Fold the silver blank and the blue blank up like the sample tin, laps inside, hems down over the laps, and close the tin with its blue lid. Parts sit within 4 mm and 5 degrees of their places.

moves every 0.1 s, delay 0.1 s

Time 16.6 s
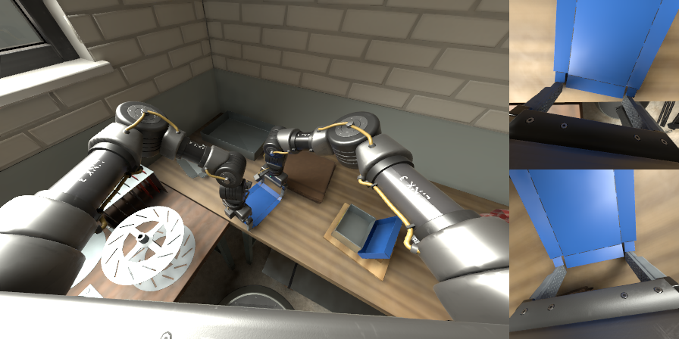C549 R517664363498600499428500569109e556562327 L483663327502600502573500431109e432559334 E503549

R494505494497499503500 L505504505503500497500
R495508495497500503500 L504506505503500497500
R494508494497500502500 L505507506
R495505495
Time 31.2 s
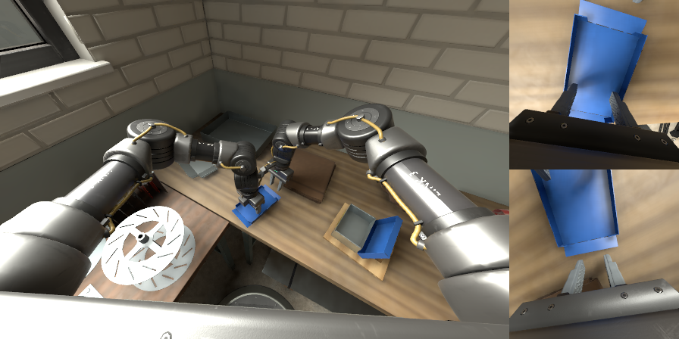C549 R521660365492599493431500572036e560558327 L497662340508599508569500428060e435569333 E503549

R503512498502502497500 L500510500500502501500
R501514498502502497500 L501512500
R499511498501501499500 L501510500
R496507496499500501500 L501510500
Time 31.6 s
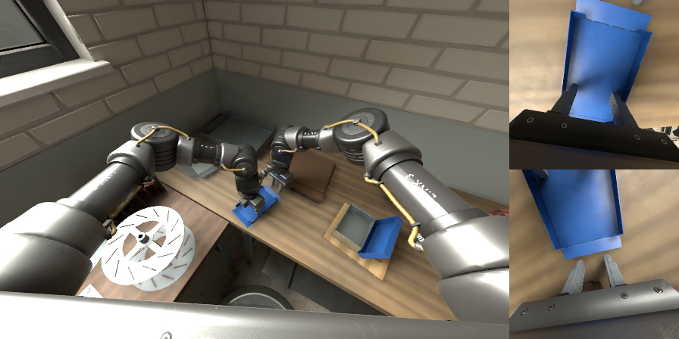C549 R522665364495600495433500574036e559561327 L497665340507599507568500426059e436571332 E503549

R493503494498500503500 L501514500
R491502493497500504500 L502516501
R490502492496500504500 L502517501
R489499491
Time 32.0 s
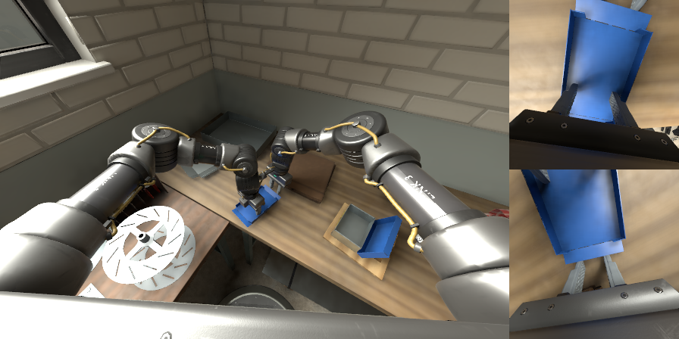C548 R521665363492600494433499574036e560562328 L496665341506600506568500426059e436572333 E503549

R488496491
R488493491 L503517502
R488494491498499501500
R488500491499500499500
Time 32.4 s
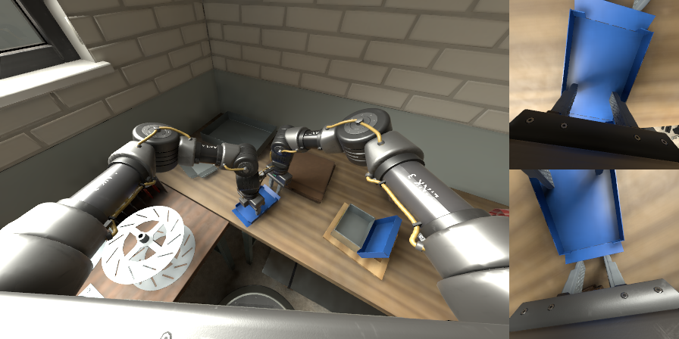C548 R519662362493600494432499574036e561560328 L497665341506600506567500426059e437572333 E503549

R488506491500500498500
R488510492501500498500 L502516502
R490511493502500498500
R492508495 L502515502
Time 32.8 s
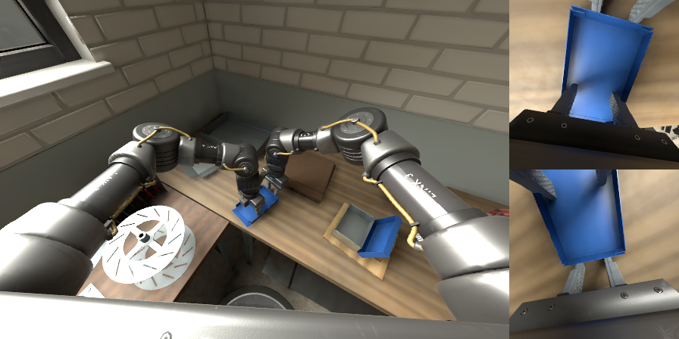C548 R517664360498600498432500574036e558560328 L497665341506600506567500426059e437572333 E503549

hold
hold
R497494500498500502524 L501503501e498499500
R501484503 L499491499501499498477e495491502
R499480501498500503500 L493485493
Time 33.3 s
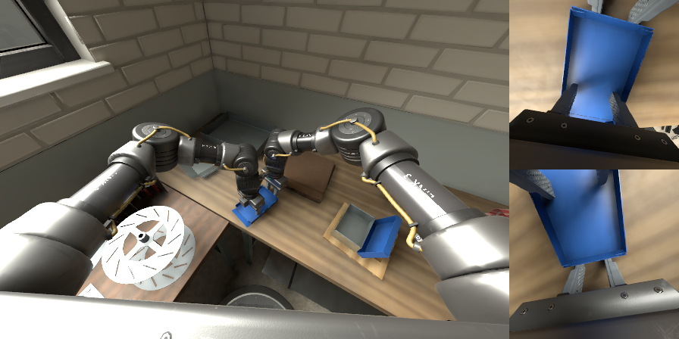C549 R517663359497600498432500573042e559558327 L497664340507600506567500426060e436570332 E503549

R494484493498500502500 L485483485
R485490486498500502500 L478488478501500500500
R480496482498500502500 L473493475
R475508478498500502500 L469501473
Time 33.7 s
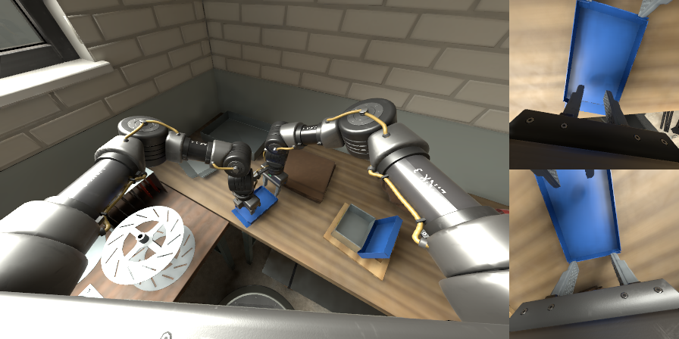C549 R513657356495600495432500573060e559555328 L490658333508599507568500426036e427567333 E503549

R474517476498500502500 L470506473
R482514483 L481506481
L493503492
R500501500
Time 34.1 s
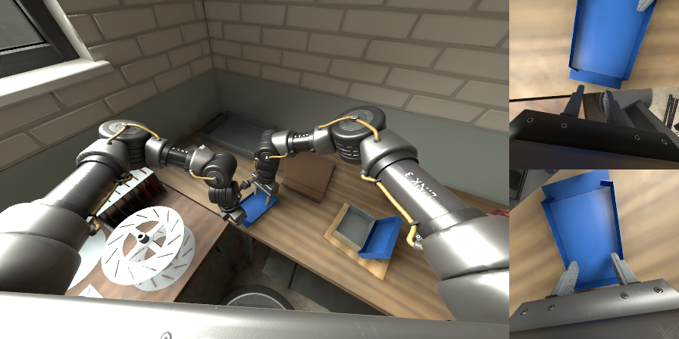C549 R505661348493599493432500573060e557559327 L480660324508599507568500426036e420570332 E503549

hold
hold
hold
R499500499 L499500500
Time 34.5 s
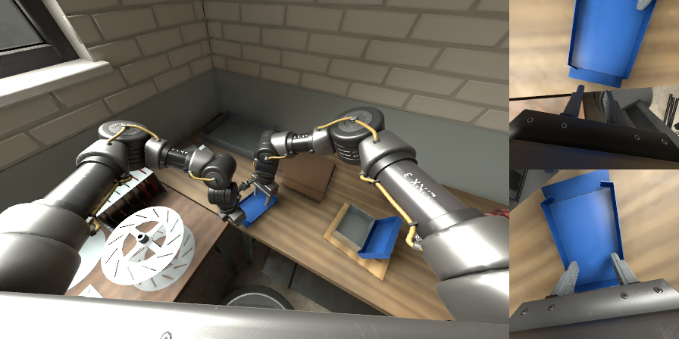C549 R505661348492599493432500573060e556559327 L480660324508599507568500426036e419570331 E503549

R499500500 L499500501
hold
hold
hold
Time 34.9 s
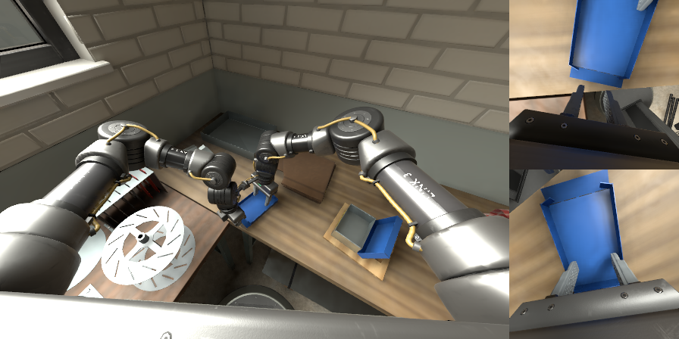C549 R505661349492599493432500573060e556559327 L480660324508599507568500426036e419569331 E503549

R500505499500501500500 L500507499499500501500
R500510498 L499513498498501503500
R500512499 L500513499
R500511500 L501510501
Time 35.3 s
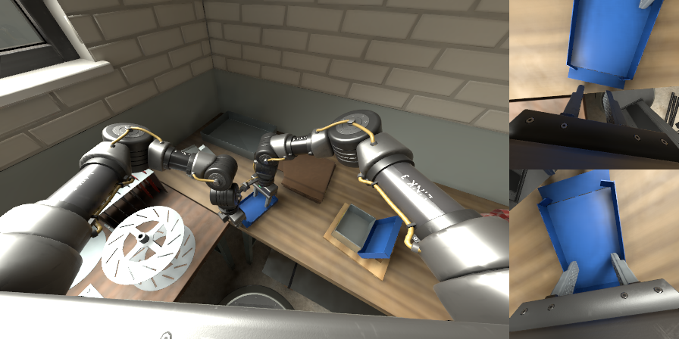C549 R504664348492599493433500574060e555562327 L479664324505600505567501426036e421572331 E503549

R500511499 L504506503501500499500
R499514499 L507502506502500497500
R499516498 L509500509503500496500
R498517498 L509500510503500496500
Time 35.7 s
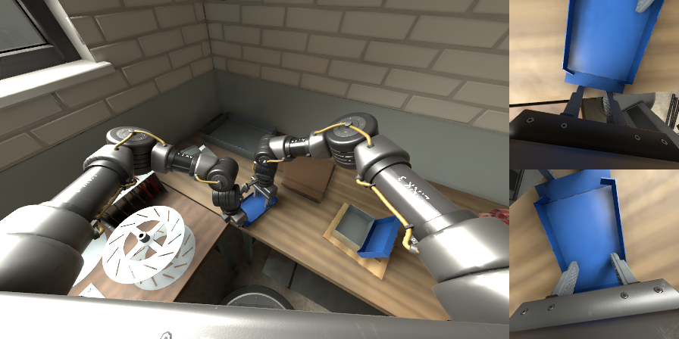C548 R505665350493600494433500574059e554562328 L481665326507599508567501426036e421574332 E503549

R498518498 L509497511e501496501
L510494511501500498500e502491503
L510491511
L510491510500500499500
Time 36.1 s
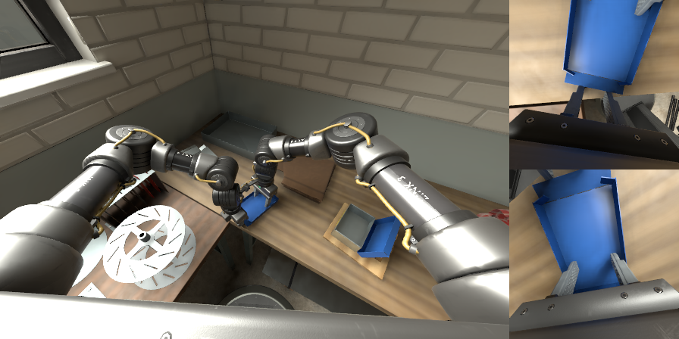C548 R505665350494600495433500574059e554562328 L482664327507599508567501426036e422572333 E503549

R497517496 L511496511499500500500
L511503511498500501500
R497516496 L513506513498500501500
L514509513498500501500
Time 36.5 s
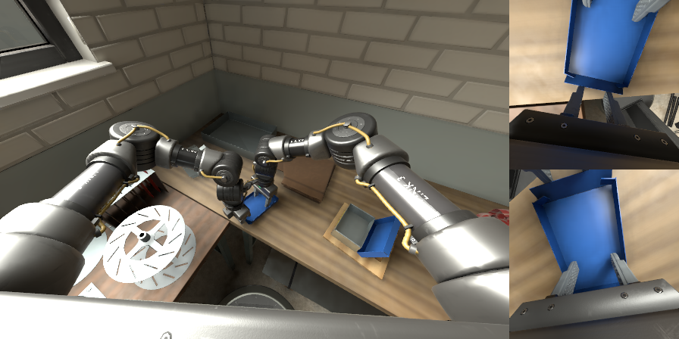C548 R505665351494600496433500574059e554562328 L484663329504600504567500426036e427571334 E503549

L511508511499500501500
hold
hold
R498513496 L500497502502500496500
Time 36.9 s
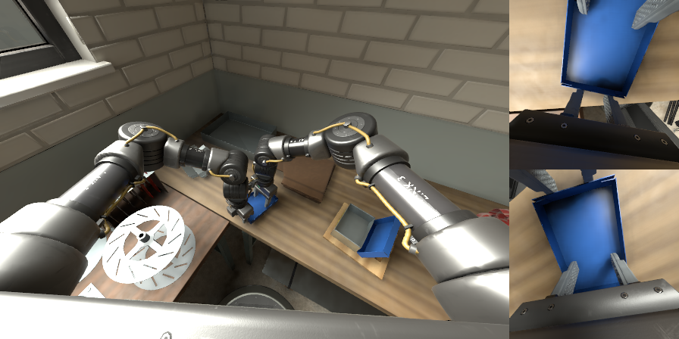C548 R505665350494600495433500574059e554562328 L485664330501600502567501426036e429571334 E503549

R499510497 L497490498504500495500
R499508497 L495478497503500496500
R500506496 L494470497501501499524e492472504
R506506493499499501500 L494470502499506501500e496468504
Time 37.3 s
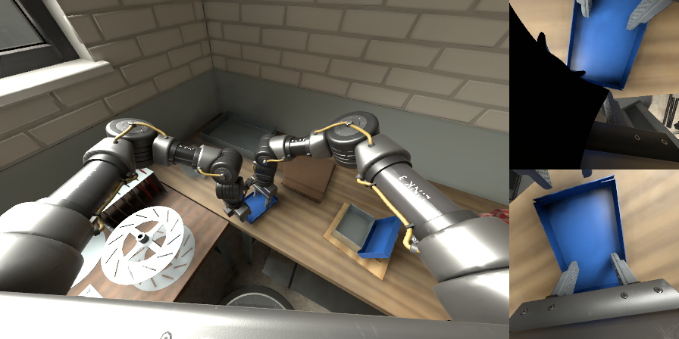C549 R505664349493600494433500574059e555562327 L483656328506600506567500426040e424565333 E503549

R513506490499497501500 L492475509498511503500e496473502
R522506487499496500500 L487479518497514504500e494472501
R528506485499496500500 L481483525496515505500
R534506481499494500500 L474486534496518506500e496469499
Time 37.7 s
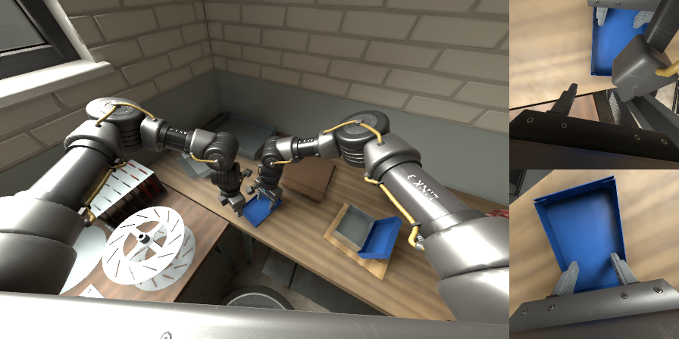C549 R512665344493600494430499571059e564561327 L478647334502600502552500415060e421553334 E503549

R539506479499493500500e537496499 L470488542496522508500e500472500
R544506477499492500500e538495497 L464490551497526509500e504479499
R547506476499491500500e541495495 L459493557497529510500e508484500
R545506476499491500500e541501493 L456498561499532512500
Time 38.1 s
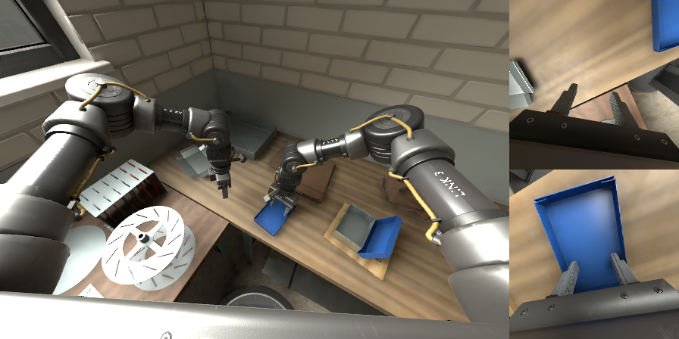C549 R528665336493600493422499562059e579557326 L463642354490599498518500402060e422544333 E503549

R542506477499492500500e542506490 L455500564500535512500
R537506480499492500500e536508490 L456504564502535512500e517505502
R532506483499493500500 L458507562503535511500e511515502
R526506486499494499500 L461511557504533511500e506523502
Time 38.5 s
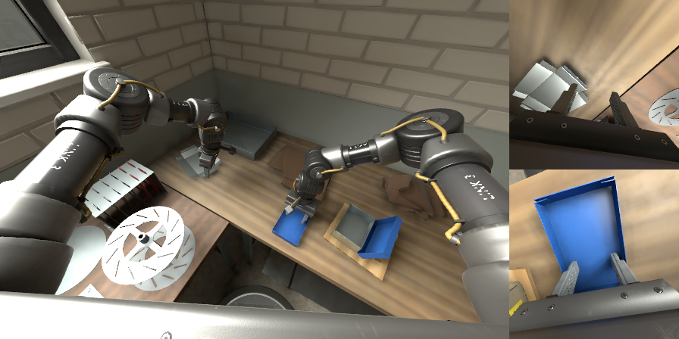C549 R542665328494600492415499553059e594558323 L444643381475597508469500405060e429545334 E503549

R520505489499496499500 L466514551505530509500e499527501
R513498493499498500500 L474517541505526507500e493529501
R507490497 L479519533505523506500e491525499
R502478499 L486522524505520505500e490524498
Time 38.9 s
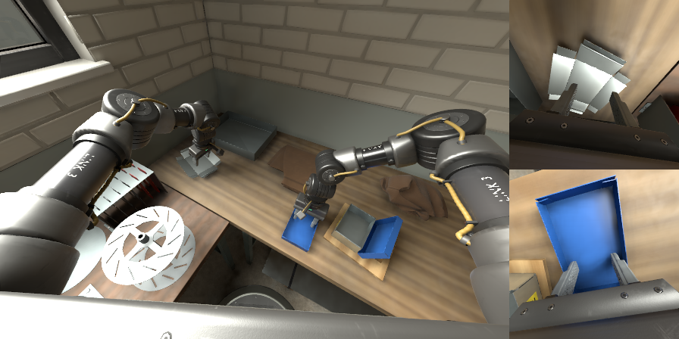C549 R548663325495599491414500550060e599555320 L432649398471593524435500424060e428555334 E503549

R499470500500501500500 L490521516505516503500e489521499
R499475500500508499500 L495516507503510502500
R500483500500517499500
R500487499500525499500
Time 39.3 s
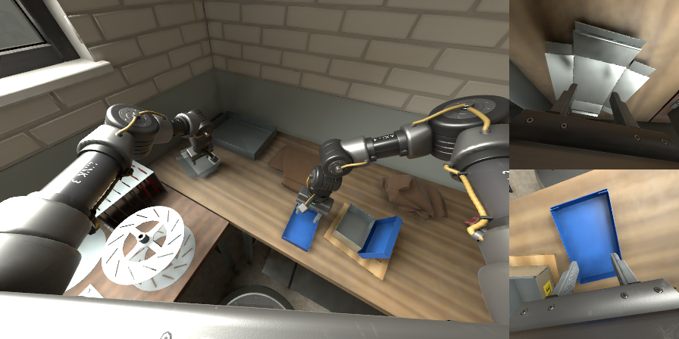C549 R548653325494600492420500560060e602549320 L430655403472591532424500435060e426561333 E503549

R501485499501532499540
R500481498501539499540
R500477496501545499540e508485495
R500475494501550498540
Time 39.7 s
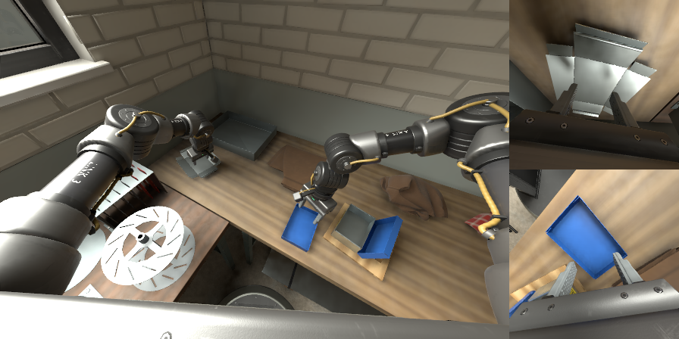C549 R548645324493600497463500593082e605545317 L430655403472591532424500435060e425561333 E503549

R501474492500553498528
R502476490499553498500
R502478489499549498500
R501481489499543498500e497484499
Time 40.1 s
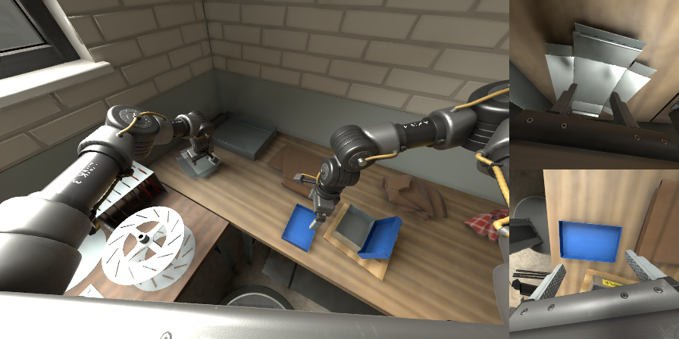C549 R548635320495600502536500593110e607539316 L430656403472591532424500435060e425562333 E503549

R501484490499536499500e497484498
R501489491499529499500
R501492492499523499500
R500495495500513500500
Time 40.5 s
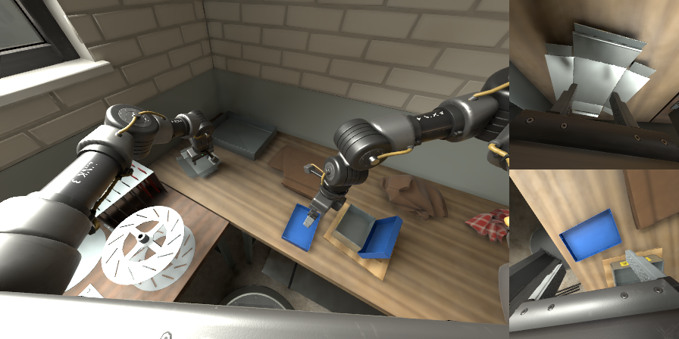C549 R549629316498600502573500569110e606533316 L430655403472591532424500435060e425561333 E503549

R500498499500505500500
hold
R500501500
hold
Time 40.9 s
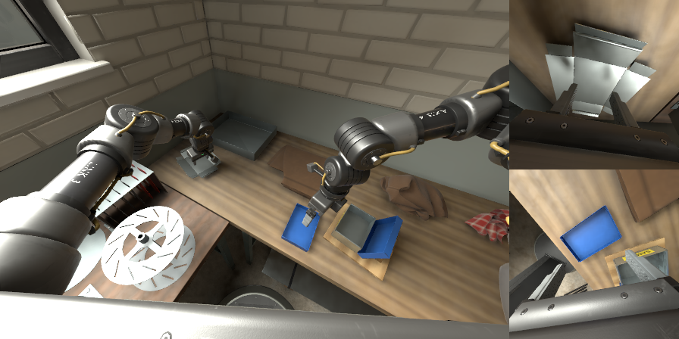C549 R549629316498600503576500565110e606533315 L430655403472591532424500435060e425561333 E503549

hold
hold
R501500499
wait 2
R500500500
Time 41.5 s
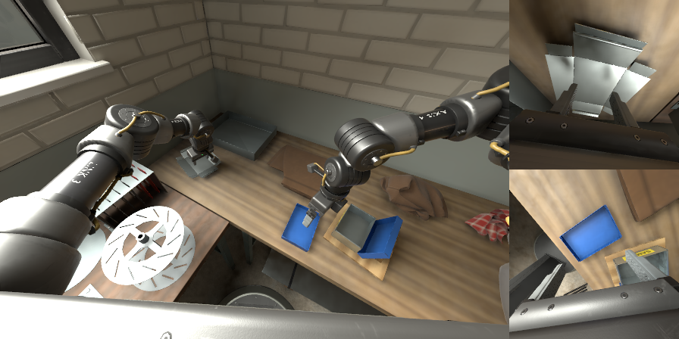C549 R549629316498600502576500565110e606533315 L430655403472591532424500435060e425561333 E503549

hold
L500506500
L499518500e503520498
L499524499e504524497
L499520500e504520497
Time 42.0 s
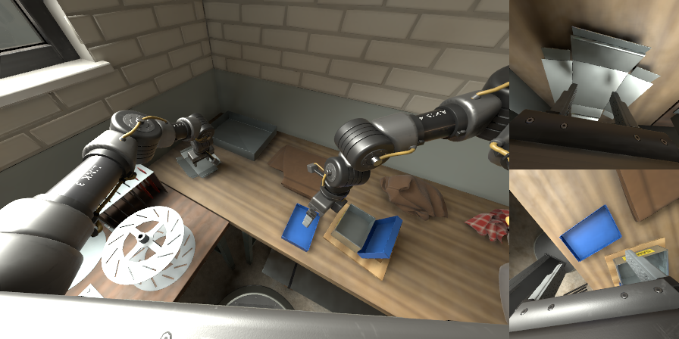C549 R549629316498600503576500565110e606534316 L430661403472591532424500434060e426567333 E503549

L500512500e504512499
L500507500e501510498
L502506497499500499500
L507506493
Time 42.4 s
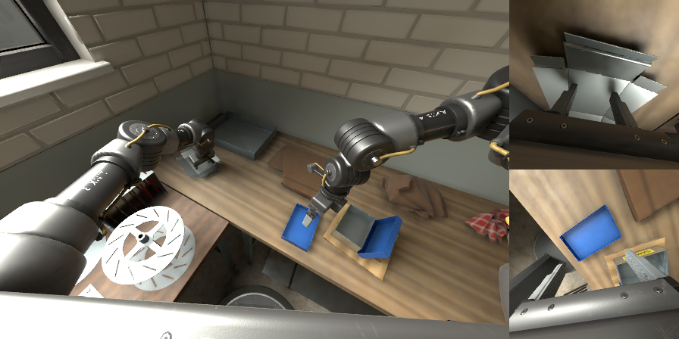C549 R549629316498600503576500565110e605533316 L430664403472591532424500434060e427571333 E503549

L513506489497500498500
L516506486496500497500
L517506483496500496500
L518506482496500496500
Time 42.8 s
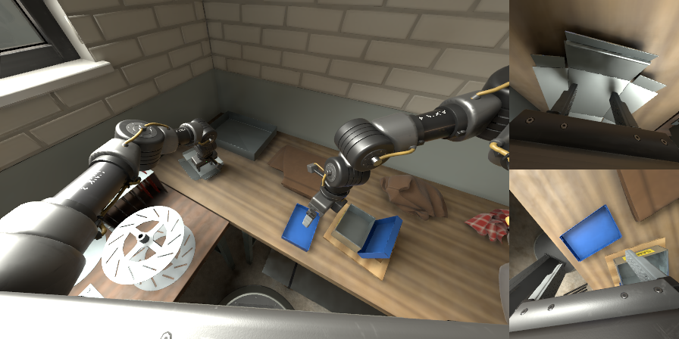C549 R549629316498600503576500565110e605534316 L435664398475592529425500434060e425570333 E503549

L520506481496500496500
L523507479495500496500
L526507476495500496500
L529507473495500496500
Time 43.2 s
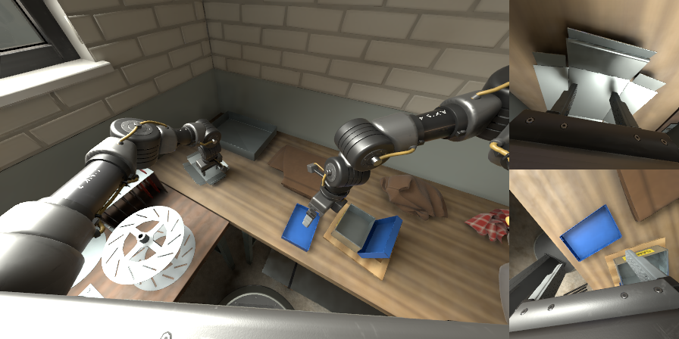C549 R549629316498600503576500565110e606533316 L444664390479595524425500434060e425569333 E503549

L531506471495500496500
L534506469496500496500e506500501
L535506467496500496500e510499502
L537507466496500497500
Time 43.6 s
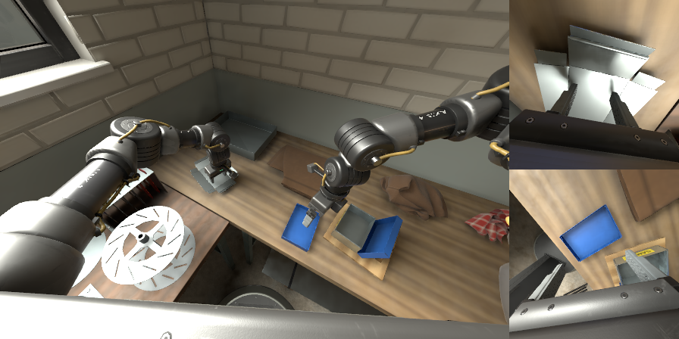C549 R549629316498600503576500565110e606533316 L458664378483597519425500434060e427567333 E503549

L537507466496500497500
L538507465495501496500
L536507466495500496500
L536506466496500496500
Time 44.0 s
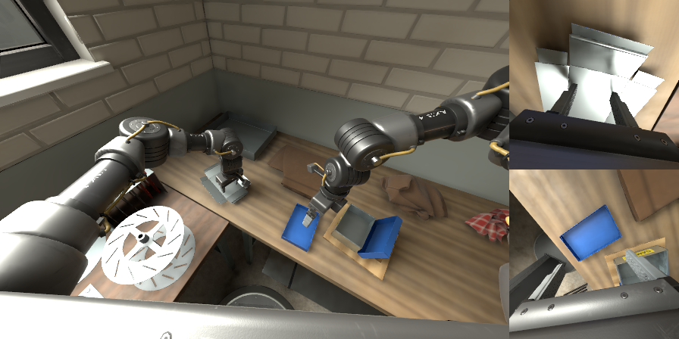C549 R549629316498600503576500565110e606533316 L473664365488598515425500434060e432569333 E503549

L534506468496500497500e518503499
L532506470496500497500e521497500
L530506471496500497500e518500499
L527506473496500496500e515505499
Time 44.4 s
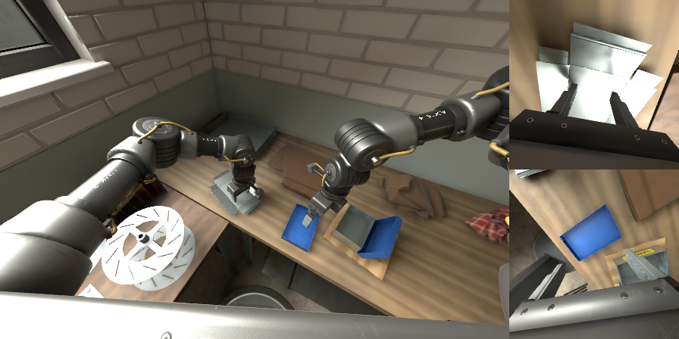C549 R549629316498600503576500565110e606534316 L486665353491599510425500434060e440568333 E503549

L525506476496500496500
L522506479496500497500
L519506482496500497500
L517506483496500497500
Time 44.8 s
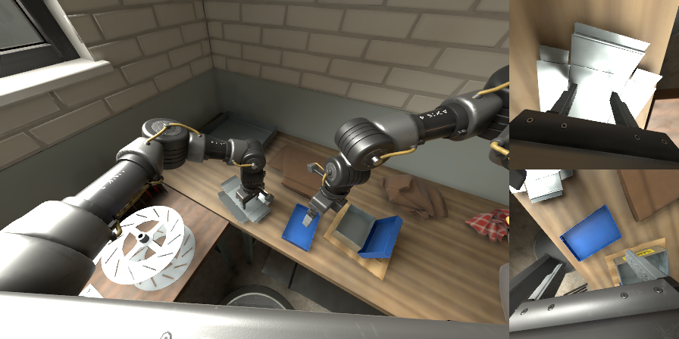C549 R549629316498600503576500565110e606533316 L495664344496600505425500434060e444569332 E503549

L516506484496500497500
L515506485496500497500
L511503489497500497500
L505496494
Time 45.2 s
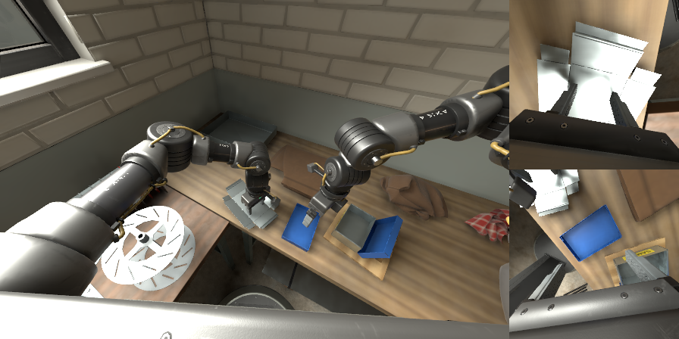C549 R549629316498600503576500565110e606533316 L501664339500600501425500434060e446571332 E503549

R494502502 L499487500499500499540
R482504504 L493479508500500500540e492477504
R468508506 L482478519499500499540e486471506
R456512509 L470482534499500499540
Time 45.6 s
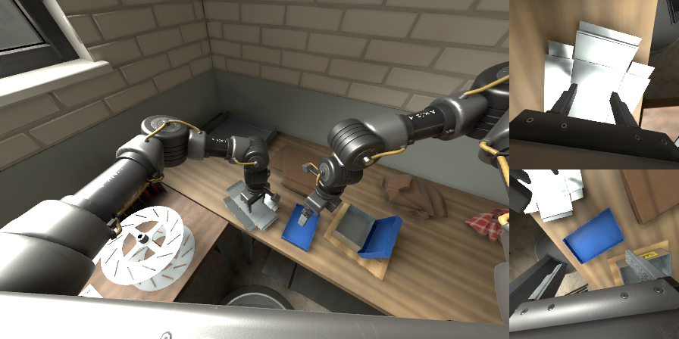C549 R542631318498600502576500565110e598535319 L497658342501600500425500434060e442564333 E503549

R448520512 L461489544499500499540
R443528514e442523518 L458496547499500499540
R447537511e445528514 L462503541499500499540
R458542508 L472507531499500499535
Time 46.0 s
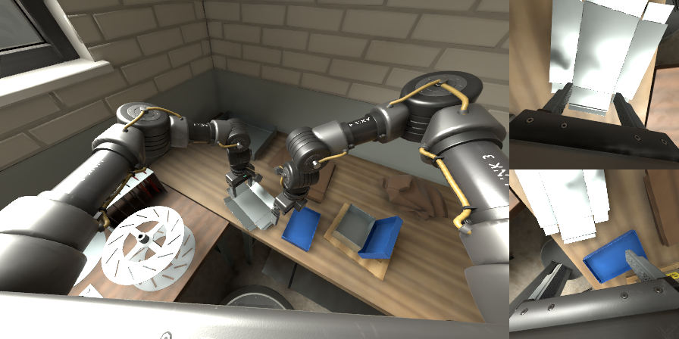C549 R520643322498600502576500565110e576545326 L482656360502600498425500434090e433560334 E503549

R473541505501499500500 L483508519
R486536503
R495525502
R499512500
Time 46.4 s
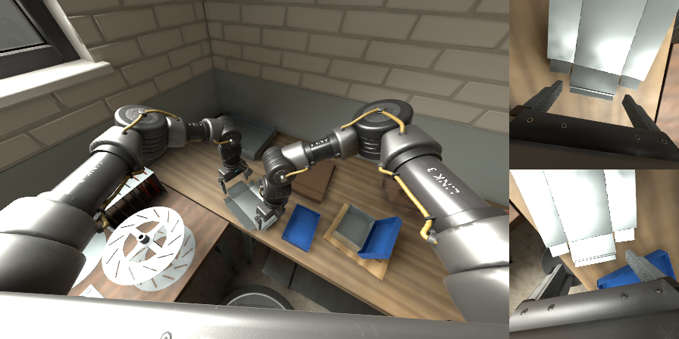C549 R512657324498600502575500566110e566557327 L477658365503600497425500434110e432561334 E503549

L500499500
hold
hold
hold
hold
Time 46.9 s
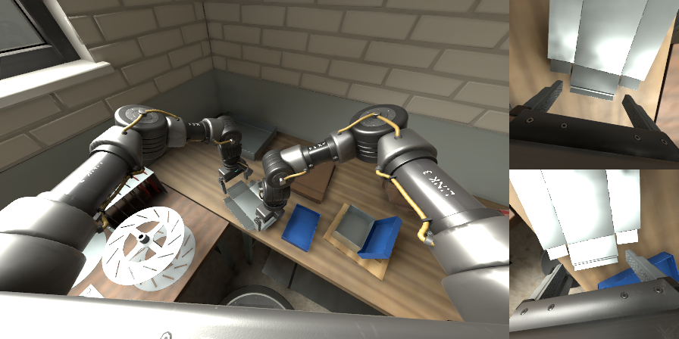C549 R512658324498600503575500566110e566558327 L477658365503600497425500434110e432561334 E503549

hold
R500499500 L501500499
hold
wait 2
R500508500499500500500 L500508500
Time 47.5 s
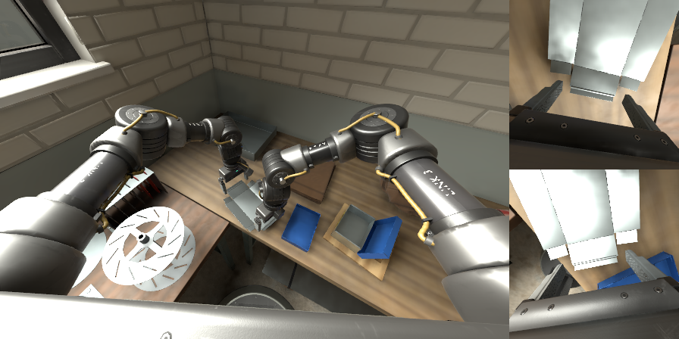C549 R512658324498600503575500566110e566558327 L477658365503600497425500434110e432561334 E503549

R500516500 L500515500501500501500
R499519501499501499500 L501518500
R499516502 L502516499501501501500
R497509503 L504511496
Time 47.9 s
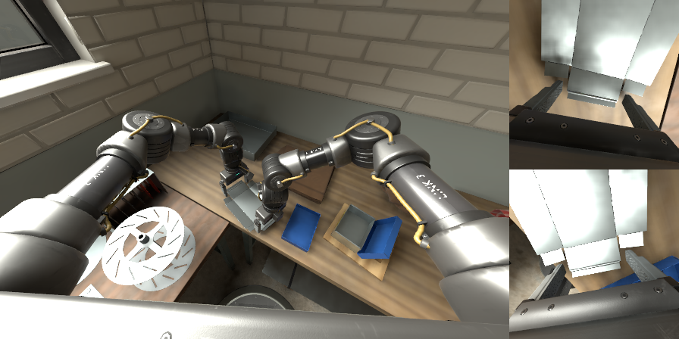C549 R512665324499600501576500565110e565563327 L478665365501600498425500434110e434566333 E503549

R494503506 L506506493500500500500
R493500507501500501500 L507502492499500499500
R492499509502500502500 L508502491498500498500
R491498510505501505500 L510500490495500495500
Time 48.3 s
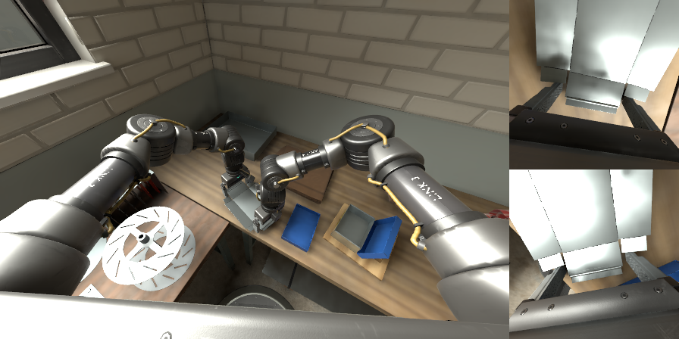C549 R511666325500600501575500566110e563564327 L478666365501600499425500434110e435567333 E503549

R490496510508501507500e510496501 L511498490492501493500
R490494511510501509500e511497500 L512497489490501491500
R490493510510501509500e512497500 L512497488491501492500
R490495511 L512500488493501494500
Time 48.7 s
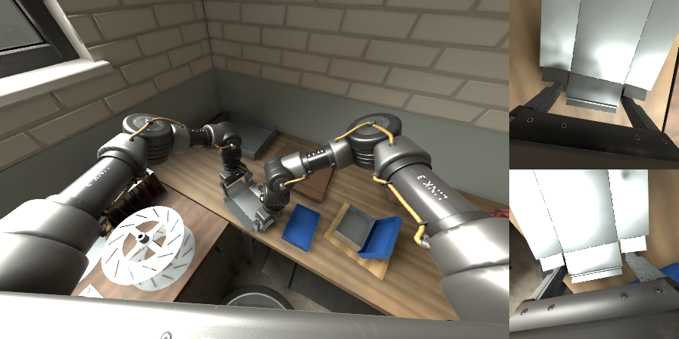C549 R510664327491599510575500566109e568563327 L479664363508599490425500434109e433566333 E503549

R491501510 L510505489
R492503510 L508506492499500498500
R491504510 L509506491
R493504508501500501500 L509505491
